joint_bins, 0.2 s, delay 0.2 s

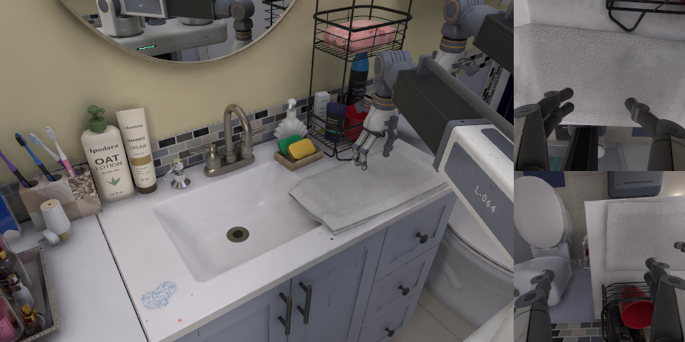R joints 17 101 176 0 -101 -107, 610 -343 179, 0 0 -100, 0 100 0, 126, tips 0 -75 146, 12 74 147, -12 74 147. L joints -27 93 191 0 -92 117, 595 -109 92, 0 0 -100, 0 -100 0, 74, tips 0 46 146, 12 -45 147, -12 -45 147. Torso joints 638. Camera 60 578 630, 70 -43 -58, -53 -85 -1

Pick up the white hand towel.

128 128 128 128 128 128 255 128 128 128 128 128 128 128 128 128 128 128 128 128 128 128 150 128 128 128 128 128 128 128 128 128 128
